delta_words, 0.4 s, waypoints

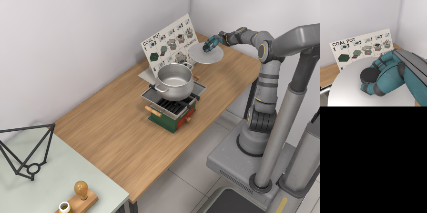R 232 1049 1422, -71 70 -10, -4 10 99, 27, tips 12 17 104, 18 60 105, 3 52 105. Base. Camera 1396, 0 72 69, 100 0 0

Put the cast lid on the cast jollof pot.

R left 117 up 7 near 104 ccw 14 close 15t502517496i500489497m501495498 B500500500
